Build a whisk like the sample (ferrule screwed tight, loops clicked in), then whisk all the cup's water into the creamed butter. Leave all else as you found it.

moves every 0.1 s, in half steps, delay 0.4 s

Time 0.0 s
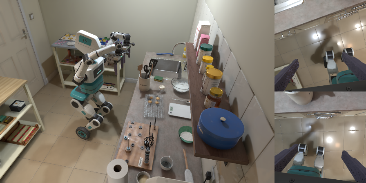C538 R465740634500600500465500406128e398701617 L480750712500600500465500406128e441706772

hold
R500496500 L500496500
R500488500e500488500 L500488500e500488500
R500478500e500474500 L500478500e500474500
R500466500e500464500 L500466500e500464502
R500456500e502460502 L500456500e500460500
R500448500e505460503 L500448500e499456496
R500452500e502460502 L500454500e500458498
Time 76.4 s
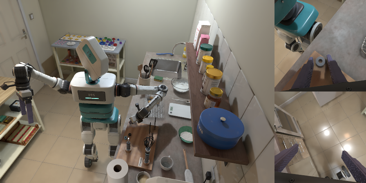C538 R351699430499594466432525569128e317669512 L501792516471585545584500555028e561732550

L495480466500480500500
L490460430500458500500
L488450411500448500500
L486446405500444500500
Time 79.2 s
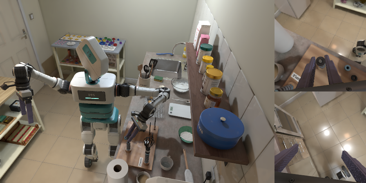C538 R351699430499594466432525569128e318669512 L495761446452585477456500590026e562721526

hold
hold
L500498500500500500514
hold
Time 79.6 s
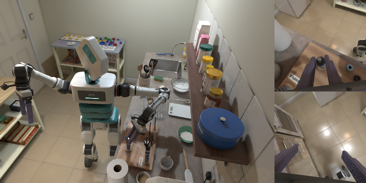C538 R351699430499594466432525569128e317669512 L495767446452585477456500590026e562722527

L500500500
hold
hold
hold
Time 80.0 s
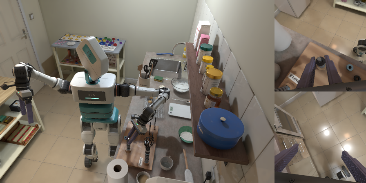C538 R351699430499594466432525569128e317669512 L495767446452585477456500590026e562722527

hold
hold
L527504520513490490496
L551512542524482482500
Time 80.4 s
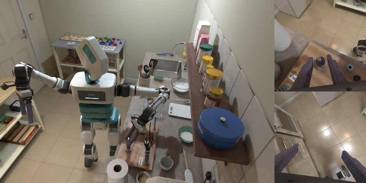C538 R351699430499594466432525569128e317669512 L495767446452585477456500590040e562722527

L540522557527478480500
L518532567528474477500
L498540577530472473500
L485546584532470469500
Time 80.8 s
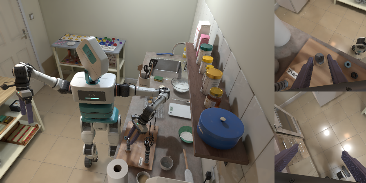C538 R351699430499594466432525569128e317669512 L499768449458588480452497587040e562722528

L482550589529468466500
Re500500500 L484550585526466465500e490476450
L488550571523470468500
L494548552518474474500
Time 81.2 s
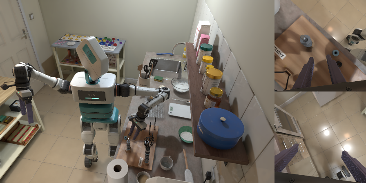C538 R351699431499594466432525569128e318669512 L502775465478597493434490574036e562722529

L497544530511484484500
L500534510505492494500
L500520503
hold
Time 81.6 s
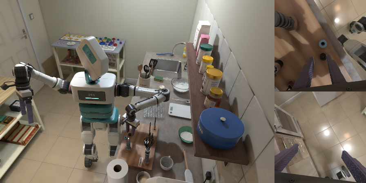C538 R351699431499594466432525569128e318669512 L498787482503600509417497556036e560718518

L500500500500500500500
hold
L499500498500500500482
hold
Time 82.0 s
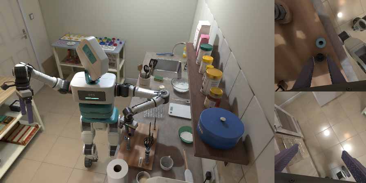C538 R351699430499594466431525569128e318669512 L498793484507599513414500550036e558718512

L500500500
hold
hold
hold
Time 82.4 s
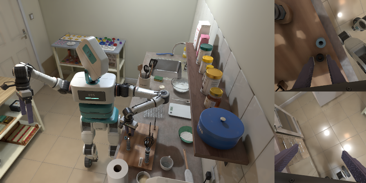C538 R351699430499594466432525569128e318669512 L498793484508599513414500550036e558718512

L500500500500500500495
hold
hold
L499476478500484500500
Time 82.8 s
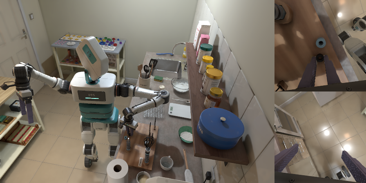C538 R351699430499594466432525569128e318669512 L498793484507599513414500550022e558718512

L496452458500464500500
L495436446500454500500
L494430442500450500500e485464476
L492424443500448500500e485464476
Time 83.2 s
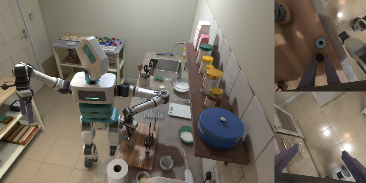C538 R351699431499594466432525569128e318669512 L498792484507599513413500549022e558718512

L493422448500448500500e483466478
L494422449500448500500e484470479
L496422448500448500500e480468477
L495432446500452500500
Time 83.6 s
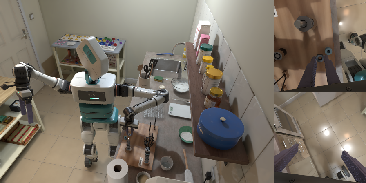C538 R351699430499594466432525569128e318669512 L497778472502599515401500515022e556712508

L494448442499456498500
L494474442499462498500
L496494448500470500500
L499502468500482500500
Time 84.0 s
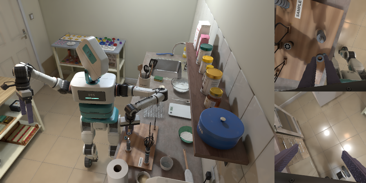C538 R351699430499594466432525569128e318669512 L496760460496599515403500476022e552705503

hold
hold
hold
L500512500
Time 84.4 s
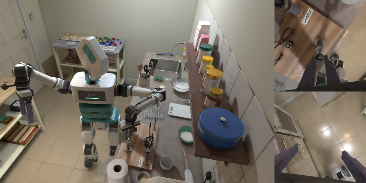C538 R351699430499594466432525569128e317669512 L495755449493599514413500451022e548701497

L500526500
L501536502
L500540500
L500536500498500501500
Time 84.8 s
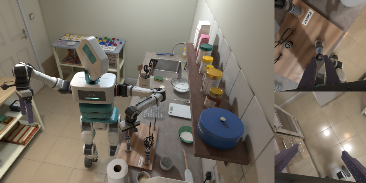C538 R351699431499594466432525569128e317669512 L495756448493599513413500450022e547701496

L500526500
L500514500
hold
hold
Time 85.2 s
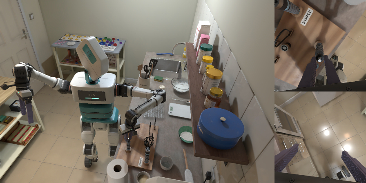C538 R351699430499594466432525569128e317669512 L495763448493599513413500450022e548703496

hold
L500500500500500500518
hold
hold
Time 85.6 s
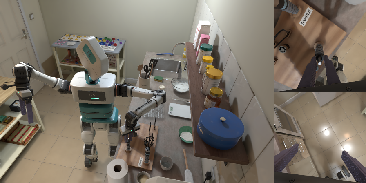C538 R351699430499594466432525569128e317669512 L495766448492599513413500450022e549705496

hold
hold
hold
hold
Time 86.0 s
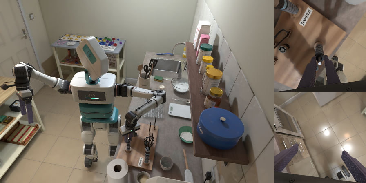C538 R351699430499594466432525569128e317669512 L495766448492599513413500450022e549705497

hold
L486502531e506496511
L473510560500500500497e511498522
L474526572
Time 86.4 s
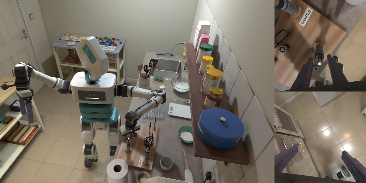C538 R351699430499594466432525569128e317669512 L495766448492599513413500450040e549705496

L484544572
L494558569
L498564567
L497562552
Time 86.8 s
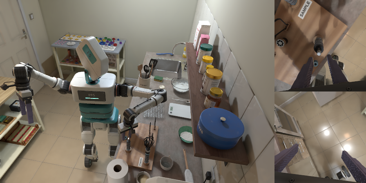C538 R351699431499594466432525569128e317669512 L491768457493599512413500451040e550705499

L498554534
L499534516
hold
hold
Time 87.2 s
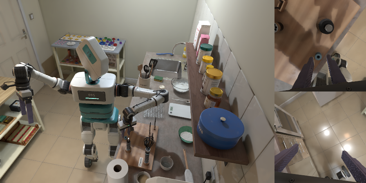C538 R351699431499594466431525569128e318669512 L489781471493599512413500450037e555711506

L500498500
L500502500
L500514500
L500524500
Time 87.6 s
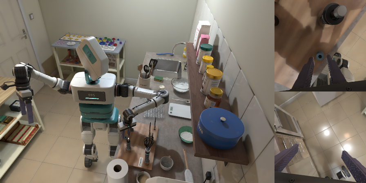C538 R351699430499594466432525569128e318669512 L489787475492599513413500450037e556714508

L498524501
L500520500e496496495
L500512500e499494498
Le500500500
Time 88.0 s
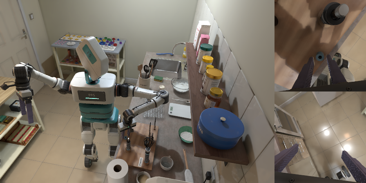C538 R351699431499594466432525569128e318669512 L489789475492599513413500450037e556714508

hold
hold
L500500500500500500482
hold
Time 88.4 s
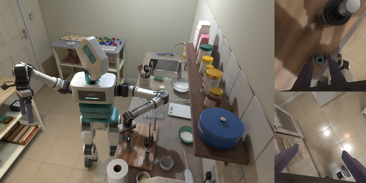C538 R351699430499594466432525569128e318669512 L489792475492599513413500451037e556714507

hold
hold
hold
hold
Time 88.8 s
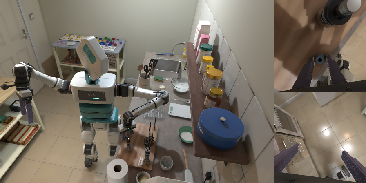C538 R351699430499594466432525569128e317669512 L489792475492599513413500450037e556715507

L502464493
L504428482
L508412467
L510410453502500499500
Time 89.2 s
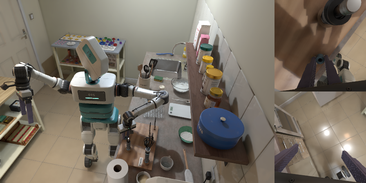C538 R351699430499594466432525569128e317669512 L489792475492599513413500450024e556715507

L510410447e479458476
L512412446
L512418443
L513430440
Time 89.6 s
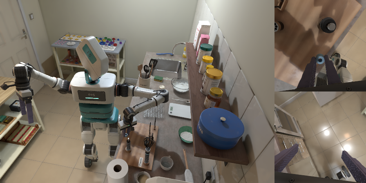C538 R351699431499594466432525569128e317669512 L490777469492599513413499450024e556711507

L514460439
L512488443
L508500464
hold
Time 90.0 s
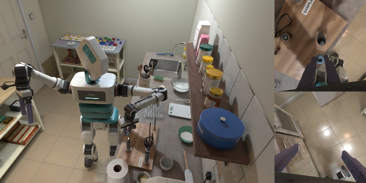C538 R351699431499594466432525569128e318669512 L493758457492599513413500450024e551703502

hold
hold
L500512500
L500526500
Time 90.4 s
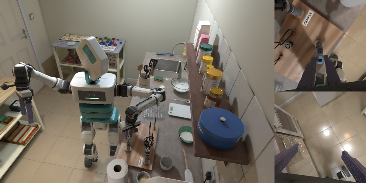C538 R351699430499594466432525569128e318669512 L495755447493599514413500451024e547701496

L501532502
L501530502
L500526500
L500520500
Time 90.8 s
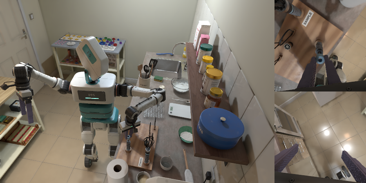C538 R351699430499594466432525569128e318669512 L495756447493599513413500451024e547701496

L500512500
hold
hold
hold
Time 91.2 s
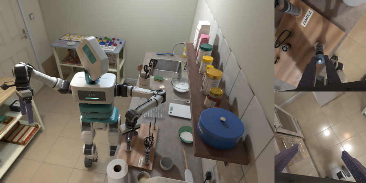C538 R351699430499594466432525569128e318669512 L495763448493599513413500450024e548704496

L500498500500500500516
hold
hold
hold
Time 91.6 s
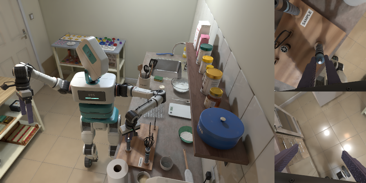C538 R351699430499594466432525569128e318669512 L495764448493599513413500450024e548704496

hold
hold
L520502477495490494503e496490498
L542504459492482486500
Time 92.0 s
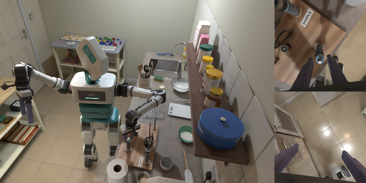C538 R351699430499594466432525569128e318669512 L495763448493599513413500450040e548704496

L552508476491480484500
L556512508491478484500
L565514536487474482500
L571516554484470482500
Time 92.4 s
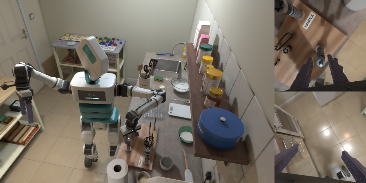C538 R351699431499594466432525569128e317669512 L498764444495599511416502446043e548703496

L572518559482470483500
L569522556484472482500
L560538543485472484500
L548554531484474485500
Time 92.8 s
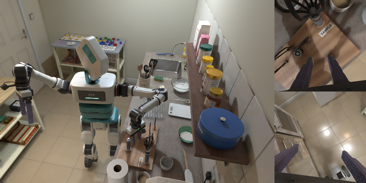C538 R351699430499594466432525569128e317669512 L511766448507600502428506431043e552705502

L534558519485476486500
L524552512487480490500
L511530504492490496500
hold
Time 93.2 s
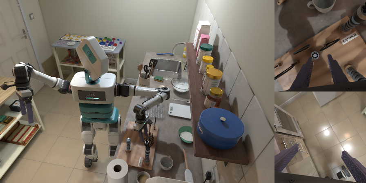C538 R351699431499594466432525569128e317669512 L526773458520598492445504416043e560715519

L500500500
hold
L500504500
L500518500
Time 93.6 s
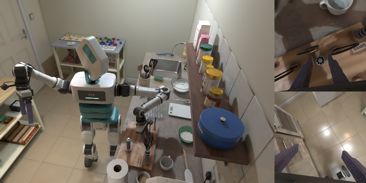C538 R351699430499594466432525569128e317669512 L530782461526595486455500411043e562721526

L500532500
L501532502
L501524502
L500514500
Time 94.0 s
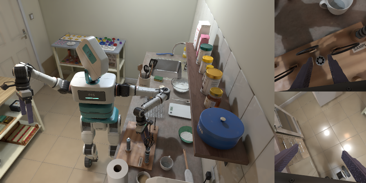C538 R351699430499594466432525569128e317669512 L530783461526596486455500411043e562721526

hold
L500500500
hold
L500500500500500500475
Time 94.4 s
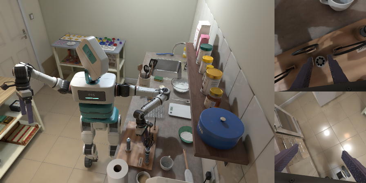C538 R351699430499594466432525569128e317669512 L530789461526596487455500411043e562722526

hold
L500500500
hold
hold
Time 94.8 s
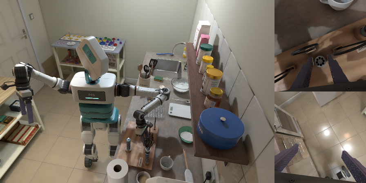C538 R351699430499594466432525569128e317669512 L530789461526596487455500411043e562722526

hold
hold
hold
L481476492500486500500
